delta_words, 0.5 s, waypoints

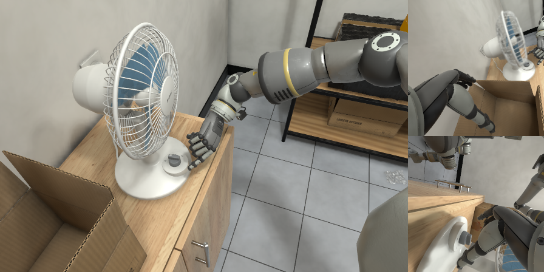R -62 555 434, -81 59 -5, 6 0 -100, 61, tips 13 -11 103, 13 89 104, 5 37 63, -8 34 56, -18 32 50. L -262 245 160, 0 100 0, 40 0 -92, 81, tips 13 10 103, 18 -89 104, 3 -89 105, -11 -90 102, -24 -88 86. Camera 627, -4 75 66, 100 5 0

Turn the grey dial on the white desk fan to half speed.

R left 11 down 6 near 4 ccw 1 close 5t500504501i500495501m500499501r500500500l500500500 L right 0
